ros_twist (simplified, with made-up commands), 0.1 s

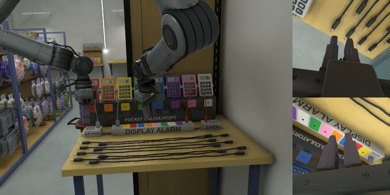R 302 -18 911, 31 29 -90, -94 0 -33, 16. L 89 117 903, -7 -7 -99, -19 -98 9, 16. Base. Camera -306 -734 1185, 62 75 -22, 76 -65 -4

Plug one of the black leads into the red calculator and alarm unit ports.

right_twist: {linear: {x: 0.089, y: -0.093, z: 0.007}, angular: {x: -0.57, y: -0.10, z: 0.44}}
right_gripper: {position: 0.016}
left_twist: {linear: {x: 0.042, y: -0.023, z: -0.063}, angular: {x: 0.16, y: 0.37, z: -0.55}}
left_gripper: {position: 0.016}
cmd_vel: {linear: {x: 0.000, y: 0.000}, angular: {z: 0.00}}
